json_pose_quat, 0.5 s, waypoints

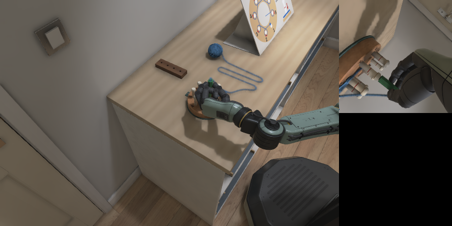R 458 300 924, 85 -53 0, 53 85 -9, 12, tips 20 40 148, 31 72 149, 8 70 150, -13 51 68. Base. Camera 34 712 1539, 54 -30 -79, -58 -81 -9
{"arm": {"position": [0.458, 0.300, 0.924], "rotation": [0.670, 0.162, 0.688, -0.226], "gripper": 0.012, "thumb": [0.020, 0.040, 0.148], "index": [0.031, 0.072, 0.149], "middle": [0.008, 0.070, 0.150], "ring": [-0.013, 0.051, 0.068]}, "base": [0.000, 0.000, 0.000]}

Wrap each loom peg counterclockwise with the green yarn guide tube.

{"arm": {"position": [0.404, 0.345, 0.921], "rotation": [0.670, 0.161, 0.689, -0.224], "gripper": 0.000, "thumb": [0.020, 0.057, 0.143], "index": [0.030, 0.065, 0.147], "middle": [0.008, 0.061, 0.146]}}
